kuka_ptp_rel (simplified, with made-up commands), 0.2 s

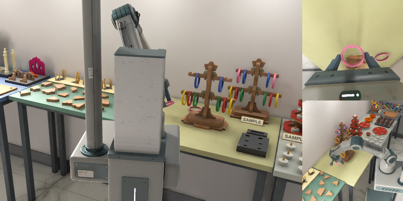R joints -26 51 -33 98 2 45 105, 563 -69 78, -14 -41 -90, 96 -28 -2, 75. Torso joints 512. Base. Camera -1018 -86 692, 93 6 -36, 8 -100 4

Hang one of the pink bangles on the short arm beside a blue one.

PTP_REL {A1 -4.79, A2 2.77, A3 -4.46, A4 -2.23, A5 -3.87, A6 5.41, A7 4.36}
GRIP(71.1)
